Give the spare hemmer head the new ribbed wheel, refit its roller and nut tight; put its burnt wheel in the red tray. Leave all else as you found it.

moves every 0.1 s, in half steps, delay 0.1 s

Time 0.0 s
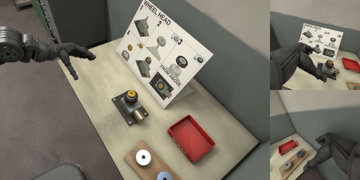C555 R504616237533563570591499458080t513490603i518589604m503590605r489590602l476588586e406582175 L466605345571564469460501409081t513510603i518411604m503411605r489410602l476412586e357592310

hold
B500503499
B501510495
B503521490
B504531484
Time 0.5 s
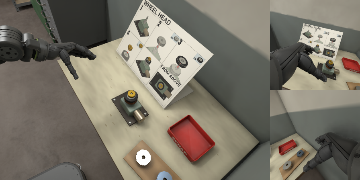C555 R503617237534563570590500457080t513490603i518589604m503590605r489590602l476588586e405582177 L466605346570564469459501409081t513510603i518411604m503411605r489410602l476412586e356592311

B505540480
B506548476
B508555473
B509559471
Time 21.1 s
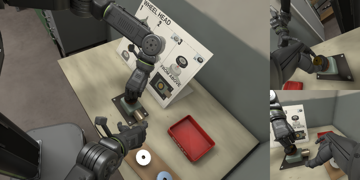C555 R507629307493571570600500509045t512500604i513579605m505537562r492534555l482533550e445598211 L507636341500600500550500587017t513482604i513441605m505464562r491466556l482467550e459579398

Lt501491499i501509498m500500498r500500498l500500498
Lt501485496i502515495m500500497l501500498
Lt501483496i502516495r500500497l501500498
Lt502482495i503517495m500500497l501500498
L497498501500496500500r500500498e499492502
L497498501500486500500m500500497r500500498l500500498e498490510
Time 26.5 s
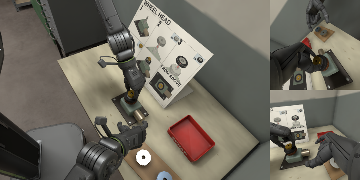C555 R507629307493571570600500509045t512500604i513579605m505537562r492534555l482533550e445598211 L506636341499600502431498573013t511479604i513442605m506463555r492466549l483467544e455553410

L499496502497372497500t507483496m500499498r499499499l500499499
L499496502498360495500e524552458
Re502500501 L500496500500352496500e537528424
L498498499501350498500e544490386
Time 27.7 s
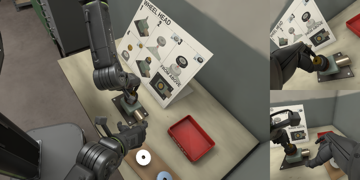C555 R507629308493571570600500509045t512500604i513579605m505537562r492534555l482533550e445598211 L507636341501600500436500423014t512479605i513442605m506462553r491465548l482465543e463553382

L497498501501502503500t503490498i501509498
L497498501501508503500t500499500i500501500r500501500
L497498501501530503500t500501500i500499500r500501500e497504527
L497498501499572502500t500501500i500499500
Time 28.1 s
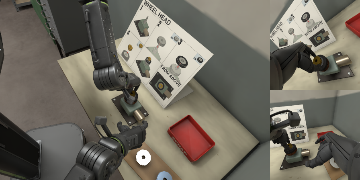C555 R507629307493571570600500509045t512500604i513579605m505537562r492534555l482533550e445598211 L507636341500600500434500425016t512480605i513441605m506462553r492465547l482465543e463553382

L497500501499610502500t500502500i500499500
L495500502500636500500t500502500i500498500e473514619
L495498502500646500500t500502500
L495498502498648499500t500502500i500499500r500500501
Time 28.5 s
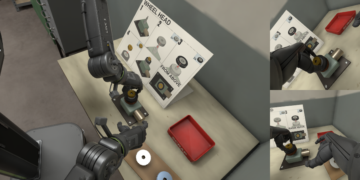C555 R507629307493571570600500509045t512500604i513579605m505537562r492534555l482533550e445598211 L507636341499600500403499474019t512483605i513439605m506462553r492465547l482465543e461553393

L497498503498636499500m500501504r500501503l500501503
L497498503498612499500i500499500m500502506
L497496501496586498500m500501506r500501505l501502503e489466511
L497496501496570498500m500500505r500500504l500501504
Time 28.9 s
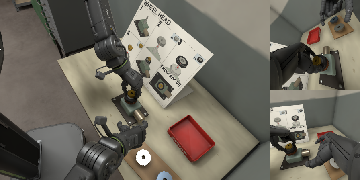C555 R507629307493571570600500509045t512500604i513579605m505537562r492534555l482533550e445597211 L506636341499600501411498545021t512484605i513438605m506464558r492466550l482466546e456552407

L493498501497564501500r500500503l500500503
L498498504498556499500m499500502r500500502l500500502e506440446
L504494502499548497500r500500502e502480479
L506494501498540495500m500500501
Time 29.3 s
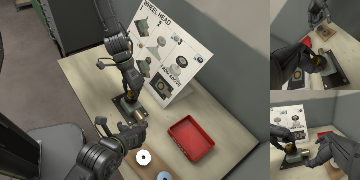C555 R507629307493571570600500509045t512500604i513579605m505537562r492534555l482533550e445597211 L506637341498600501432498573021t512484605i513437605m505464562r492466554l482467549e456543403

L500496500499540497500l500500501
L497498503500540500500
L496498505500540500500e486600557
L497498503500538500500
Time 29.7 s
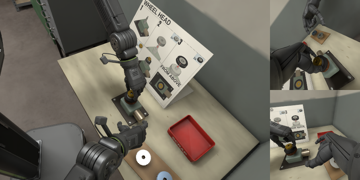C555 R507629308493571570600500509045t512500604i513579605m505537562r492534555l482533550e445598211 L507636341500600501450499587021t512484605i513437605m505464562r492466556l482467550e455552409

Re502500501 L497500503500540500500e492586525
L498500504500566500500
L497500503500600500500t501497500i500501500
L497500503497628501500t501494500i500505500e529578432
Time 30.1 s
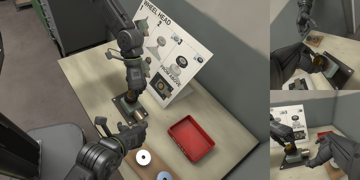C555 R507629307494571570600500509045t512500604i513579605m505537562r492534555l482533550e445597211 L507636341500600502476498597021t512484605i513437605m505464562r492466556l482467550e454565414

L496498500497640501500
L497496497496606500500t500499500i500501500
L495496496497554501500t500496499i501505499r500500499l501500499
L496498500500480500500t500489497i501512497m500500498r500500498l501500498e496494514
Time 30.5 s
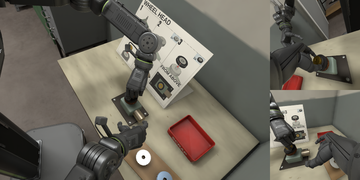C555 R507629307493571570600500509045t512500604i513579605m505537562r492534555l482533550e445597211 L507636341500600500542500591016t513481605i513440605m505464562r492466556l482467550e458576402

L497500503503420499500t501481494i502517495m500500497r500500497
L497498503503378499500i502515496l501500498e465458587
L497498501501360498500t502482495i502517495m500500497r500500498l501500498e467430577
Re502500501 L496496498496374498500t503483495r500500498l500500498e482402542
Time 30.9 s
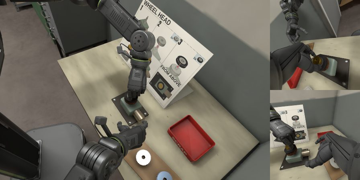C555 R507629307493571570600500509045t512500604i513579605m505537562r492534555l482533550e445597211 L507636342500600503502497600013t512478604i513442605m505463559r492466553l483467548e456574408

L496496498494398498500m500500497r500500498l500500498
L496496498494420498500e507380468
L496498500496430498500t502482495m500500497r500500498l500500498e510390450
L493498501497428501500e507440468
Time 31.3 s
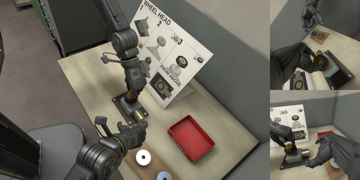C555 R507629308493571570600500509045t512500604i513579605m505537562r492534555l482533550e445597211 L507636341500600501446499584014t513480604i513443605m506463556r492466551l483467546e455557412

L493498501499414502500
L496498500497396501500t503481495m500499498r500499498l500499499
L499496502499378497500e510558498
L499496502498362495500t506483495
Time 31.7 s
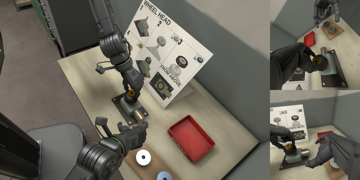C555 R507629307493571570600500509045t512500604i513579605m505537562r492534555l482533550e445597211 L506636341498600501413498550013t510478604i512441605m506463553r492466548l482467544e455552410

L500496500500354496500e534534432
L498498499502350496500e540504395
L498498499503350499500r499499499l500499499e539474369
L497496501503354499500t502485496i502515496e531464357
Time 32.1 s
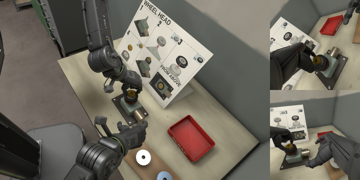C555 R507629308493571570600500509045t512500604i513579605m505537562r492534555l482533550e445597211 L507636341499600499404499472014t513479604i512442605m506462553r492465548l482466543e459558402

L497496501503392499500t501494499i501506499r500499500l501500500
L496496500503446499500t501500500i500499500r501501501l500501501
L497498501502518501500t501501500i500499500
L497498503502578501500t501501500i500498500
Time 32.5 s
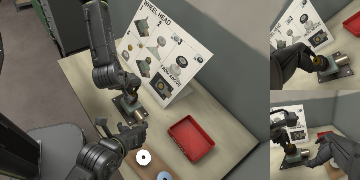C555 R507629307493571570600500509045t512500604i513579605m505537562r492534555l482533550e445597211 L507636341500600499431500427016t512480605i512440605m506462553r492465548l482466543e463554385

L495498502502620501500t501502500i500498500e480494593
L495498502500640500500t500502500e470516620
L495498502500648500500
L497498503498648499500t500502500m500501503r500500502l500500501
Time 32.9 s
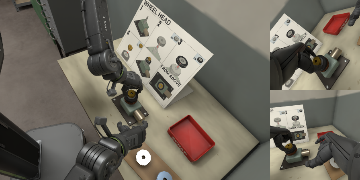C555 R507629307493571570600500509045t512500604i513579605m505537562r492534555l482533550e445597211 L507636341499600500402499482019t513482605i512438605m506462553r492466548l482466544e461553396

L497498503499626497500m500501506l501501502
L497496503498600499500m500501506r499500504l501501504e482470527
L497496501498576499500m500500505
L497498501498566499500m500500504e500444470
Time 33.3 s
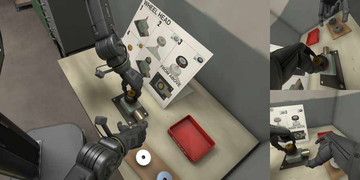C555 R507629307493571570600500509045t512500604i513579605m505537562r492534555l482533550e445597211 L506636341499600501412499548020t513484605i512438605m506464559r492466552l482468547e456552408

L496498500497560501500r500500502l500500502e505436448
L500496504498554499500
L504494502499546497500r500500502e503506499
L502496501497542497500l500500501
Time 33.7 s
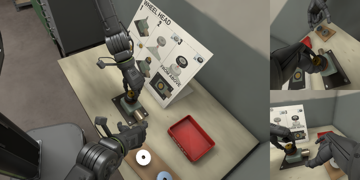C555 R507629307493571570600500509045t512500604i513579605m505537562r492534555l482533550e445597211 L506636341499600501433499575020t513484605i512438605m506464562r492466554l482468549e456543403

L498498499498540499500r500500501
L497498503498540499500
L497498503500540500500e490596544
L497498503500540500500
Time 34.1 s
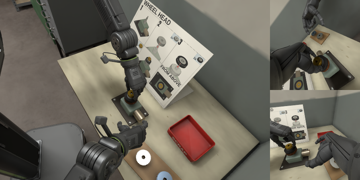C555 R507629308493571570600500509045t512500604i513579605m505537562r492534555l482533550e445597211 L507636341500600500452500588020t513484605i512438605m506464562r492466555l482468550e455553410

L497500503500552500500
L498500504500584500500
L497500503500614500500t500495500i501504500
L497500501497636501500
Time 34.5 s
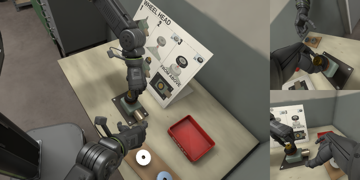C555 R507629307494571570600500509045t512500604i513579605m505537562r492534555l482533550e445597211 L507636341500600502484498599020t513484605i512438605m506464562r492466555l482468550e454567413

L496498498496626500500t500495500i500505500e538544401
Lt500497499i500504499
L494496499498520499500t500492498i501510498m500500498r500500498l500499499
L496498500501448498500t500484495i502514496m500500497l501500498
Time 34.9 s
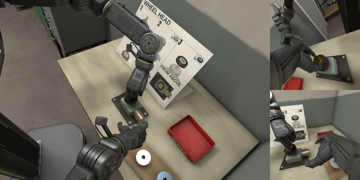C555 R507629307493571570600500509045t512500604i513579605m505537562r492534555l482533550e445597211 L507636341500600500544500590016t514481605i513441605m506464562r492466555l482468550e459576401

L497498503503396499500t500482495i502514496r500500498l501500498e467470582
L497496503500366500500t501481495i502515496m500500497r500500498l501500498
Re500502500 L497496501498366499500i502516495r500500498l501500498e476410557
L496496498496386498500t503483495m500500497r500500498l500500498
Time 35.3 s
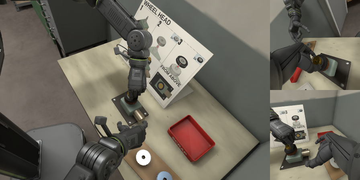C555 R507629308493571570600500509045t512500604i513579605m505537562r492534555l482533550e445597211 L507636342500600502492498600013t512478604i513442605m506464558r492466552l483467547e455572410

L496496498494408498500r500500498l500500498e503378484
L496496500496424498500e511382455
L495498502497430501500i502515496m500500498r500500498l500499498e508410456
L493498501499420502500
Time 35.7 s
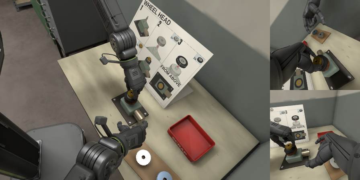C555 R507629308493571570600500509045t512500604i513579605m505537562r492534555l482533550e445597211 L507636341500600501442499581014t512480604i513443605m506464556r492466550l482467545e455554411

L494498499497404501500
L497496501499384497500t504483495i502517495m500499498r500499498l500499499
L502496501498368495500e518562484
Re498506504 L500494500500356496500e530546445
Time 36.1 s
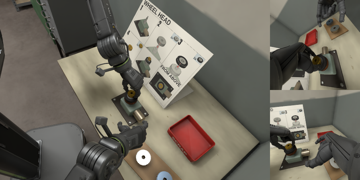C555 R507629308493571570600500509045t512500604i513579605m505537562r492534555l482533550e445597211 L506636341498600501409498541013t511478604i513441605m506463553r492465548l482466543e455554410

L500496500500350496500e539518410
L498498499501350498500t504483495r499499499e539484378
L497496501503350499500e535466358
L497496501503370499500e523464371
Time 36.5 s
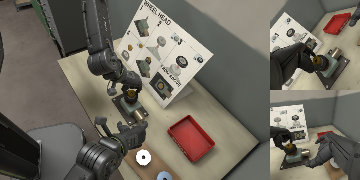C555 R507629307493571570600500509045t512500604i513579605m505537562r492534555l482533550e445598211 L507636341499600498408499461014t512479604i513442605m506463553r491465547l482465543e460558399

L497494501503414499500
L497496501503456499500
hold
hold
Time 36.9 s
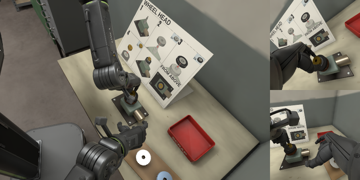C555 R507629307493571570600500509045t512500604i513579605m505537562r492534555l482533550e445598211 L507636341501600499436500424014t512479604i513442605m506463553r491464547l482465543e463553383

hold
L497496501501504503500t504486497i502513497
L497498501501518503500t501494499i500505499e499502513
L497498501501556503500t500501500i500499500
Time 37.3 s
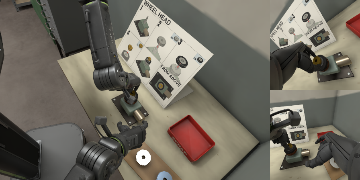C555 R507629307493571570600500509045t512500604i513579605m505537562r492534555l482533550e445598211 L507636341501600500435500424014t512479604i513442605m506463553r491464547l482465543e463553382

L497498501499598502500t500501500i500499500
L496498500499628502500t500501500i501499500e477504610
L495498502500642500500t499502500i500498500e469524628
L494498504498648499500
